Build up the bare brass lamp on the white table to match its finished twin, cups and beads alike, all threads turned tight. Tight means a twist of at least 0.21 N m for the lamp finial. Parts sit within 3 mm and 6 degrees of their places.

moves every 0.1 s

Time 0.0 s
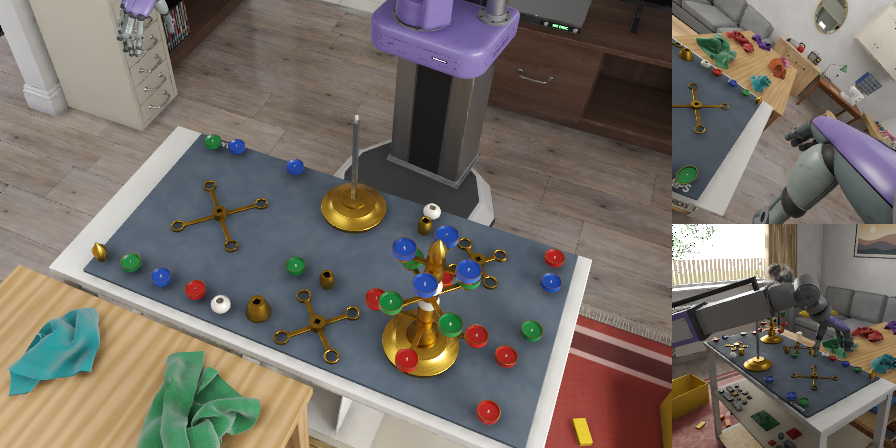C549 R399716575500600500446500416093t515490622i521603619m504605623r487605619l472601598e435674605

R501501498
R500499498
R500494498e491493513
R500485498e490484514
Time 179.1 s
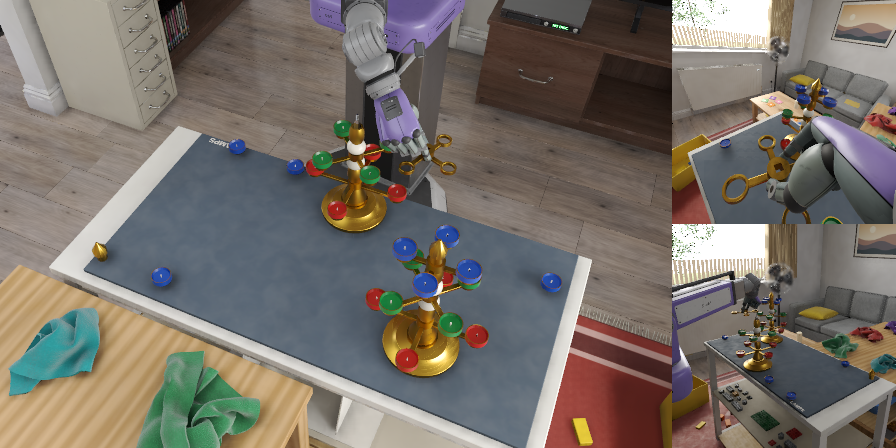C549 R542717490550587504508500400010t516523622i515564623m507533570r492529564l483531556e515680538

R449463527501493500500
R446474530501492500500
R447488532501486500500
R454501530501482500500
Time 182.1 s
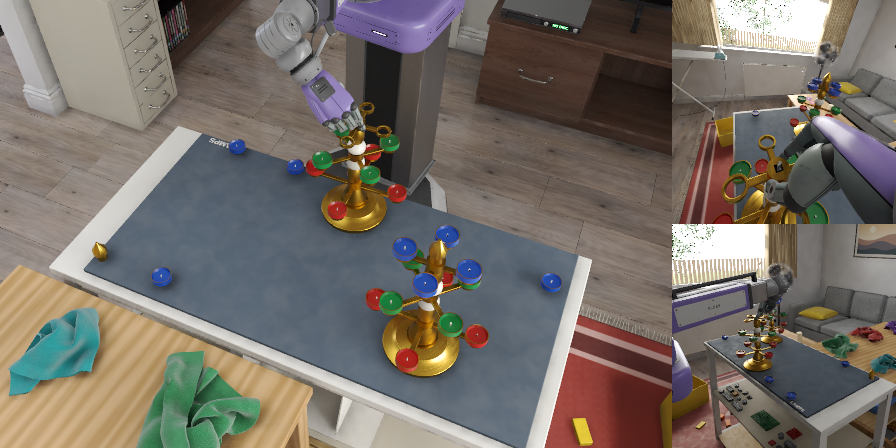C549 R512719510543587524546501411012t516522623i515565623m507533570r492529565l483531556e484681541

R500502499r500500499
Rt500500499i500501500r500500499
R501500499t500499500
R508493499500501500500t500496499i499505500m500500501r499500500l500500501
R517484498500502500500t500493500i500512500m500502505r499500504l499500506
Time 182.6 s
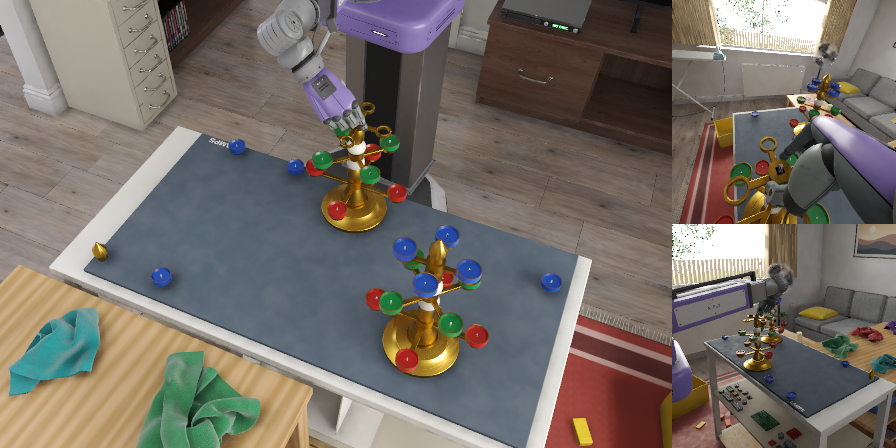C549 R513717510543587523545501411017t516519622i515569623m507533571r492529565l483531557e485680542

R533478496500502500500t500492500i500513500m500501510r499502509l500499507
R548478492500502499500t499491500i500512500m500502512l499501507
R561482488500502499500t500493500i500508499r500502506l500501504
R566489485500502499500m500502504r500501505l500502507
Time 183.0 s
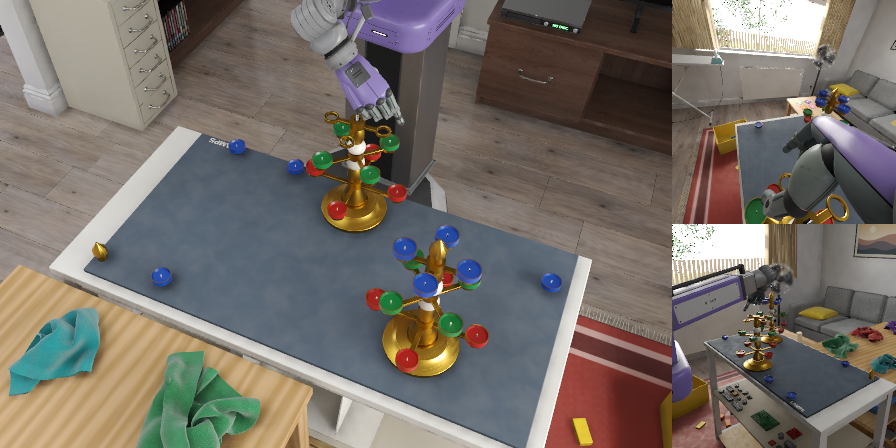C549 R531709508544587522543501410035t515509622i515583623m507535583r492531575l482531565e498673542

R569499480t500499500m500501503l500501506
R567509475t500501500i500501500m499501503
R563521470500501499500
R559529467m500501502
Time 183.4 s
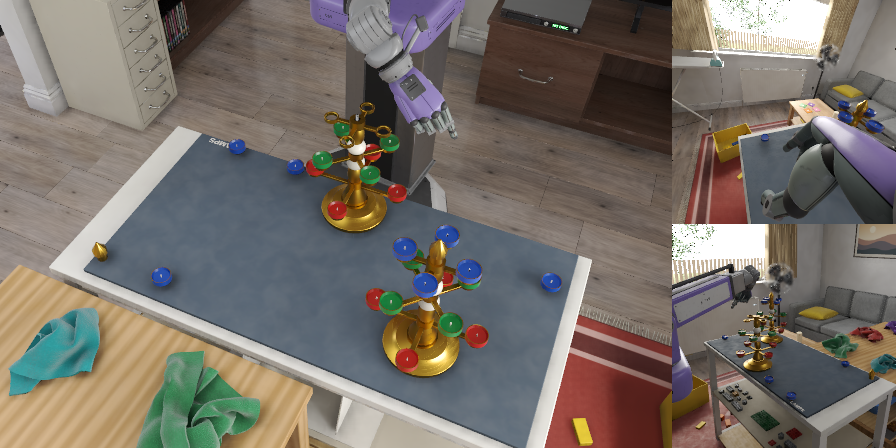C549 R556712499544587522542501409036t516509622i515585623m506536586r492531578l482532570e518674535

R554536465
R550540464499502499500
R547544463
R545546462
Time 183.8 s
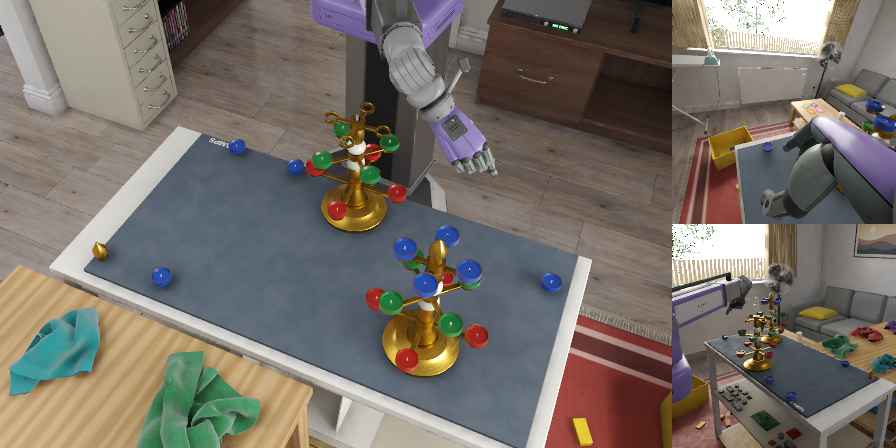C549 R575726487545587521541501409036t515510622i515585623m507537587r492531578l482532570e534686524

R543548461
R542550461500501500500
R541551463
R540552463499502500500
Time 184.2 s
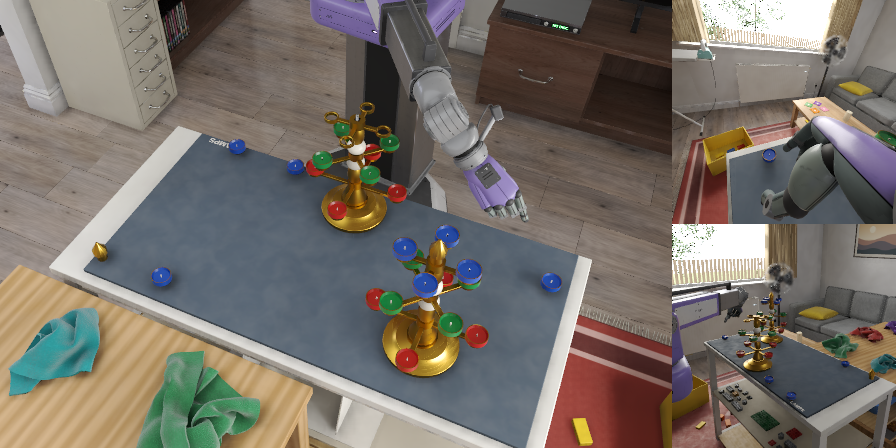C549 R589741475545587521541501409036t515510622i515585623m507537587r492531578l482532570e548700510

R540552464
R540553465
R537552468500501500500
R534550471
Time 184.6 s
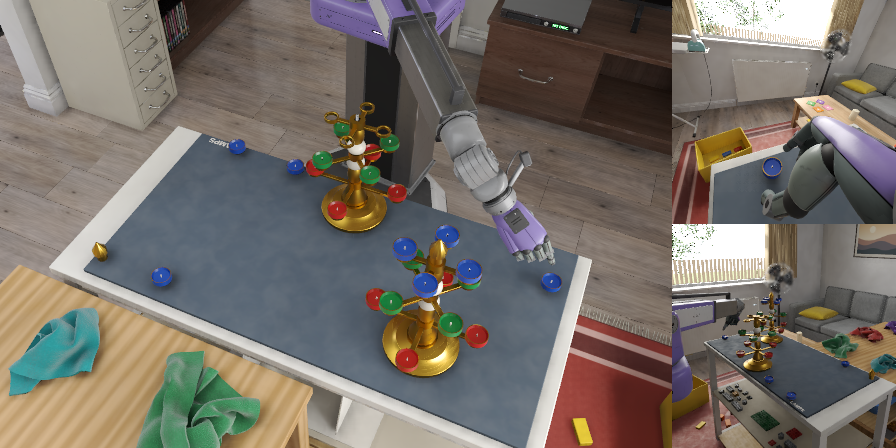C549 R605762462546587520540501408036t515510622i515585623m507537587r492531578l482532570e561716498

R527542477500502500500
R520532483
R511521490
R506511494
